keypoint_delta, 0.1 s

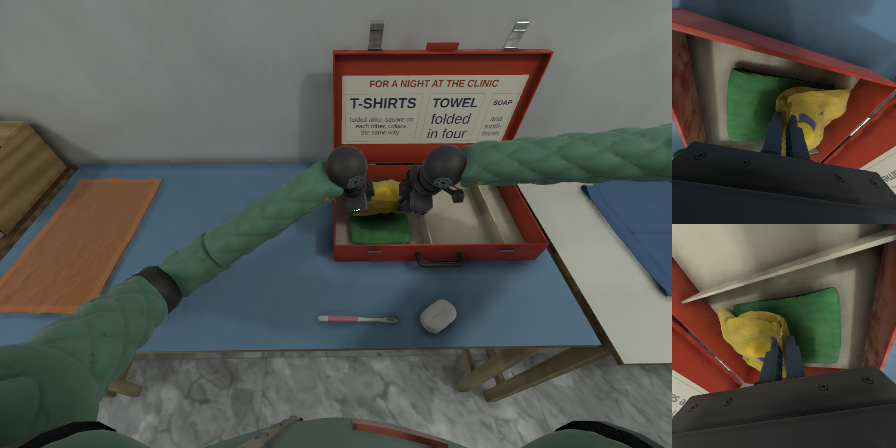R 179 585 550, -23 92 33, -8 32 -94, 7. L 67 586 550, 22 92 34, -9 -32 94, 7. Base. Head 0 50. Camera 683, 0 77 64, 100 0 0

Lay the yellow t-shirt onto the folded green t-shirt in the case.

R501514487499500496500498504 L500512487500502496499499504 B500500500
